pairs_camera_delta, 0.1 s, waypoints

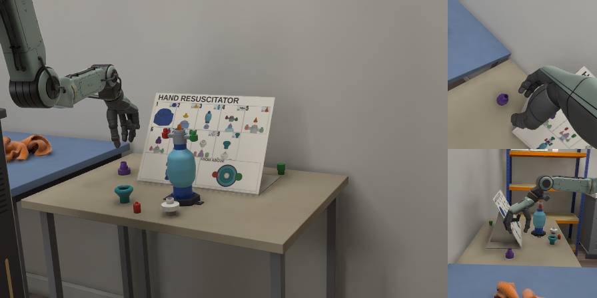R -336 -32 1891, 5 96 26, 27 -27 92, 56, tips 20 19 149, 31 93 150, 8 94 150, -14 49 80. Base. Camera 1328, -4 -97 -25

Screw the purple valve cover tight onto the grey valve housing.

position x=-10 y=+25 z=+46 rotation rx=-1.2 ry=-15.1 rz=-3.6 grip=+1 thumb thumb_x=+0 thumb_y=+0 thumb_z=+0 index index_x=+0 index_y=+1 index_z=-1 middle middle_x=+0 middle_y=+0 middle_z=+0 ring ring_x=+1 ring_y=+0 ring_z=+0
